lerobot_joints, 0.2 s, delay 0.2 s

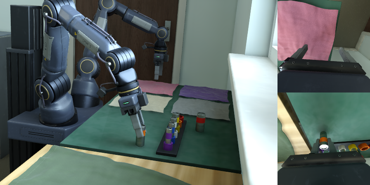R joints 18 16 -14 87 -2 50 -34, 483 -475 825, 34 0 -94, 0 100 0, 26. L joints 11 8 -5 100 -20 67 -9, 391 371 830, 0 0 -100, 0 100 0, 110. Torso joints 312. Base. Camera 678 -1469 1206, -20 95 -25, 97 22 6
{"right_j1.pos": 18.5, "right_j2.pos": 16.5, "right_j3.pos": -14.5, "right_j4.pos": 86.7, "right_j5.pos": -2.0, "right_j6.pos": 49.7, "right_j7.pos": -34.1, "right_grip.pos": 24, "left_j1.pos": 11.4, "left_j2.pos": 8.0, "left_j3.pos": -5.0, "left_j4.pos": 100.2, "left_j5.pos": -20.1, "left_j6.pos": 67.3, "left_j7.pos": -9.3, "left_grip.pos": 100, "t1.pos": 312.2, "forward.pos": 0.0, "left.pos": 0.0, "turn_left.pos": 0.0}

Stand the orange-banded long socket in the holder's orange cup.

{"right_j1.pos": 17.9, "right_j2.pos": 15.5, "right_j3.pos": -14.5, "right_j4.pos": 85.7, "right_j5.pos": -2.5, "right_j6.pos": 51.8, "right_j7.pos": -33.5, "right_grip.pos": 14, "left_j1.pos": 11.4, "left_j2.pos": 7.9, "left_j3.pos": -5.0, "left_j4.pos": 100.3, "left_j5.pos": -20.1, "left_j6.pos": 67.3, "left_j7.pos": -9.3, "left_grip.pos": 100, "t1.pos": 312.3, "forward.pos": -0.1, "left.pos": 0.2, "turn_left.pos": 0.0}
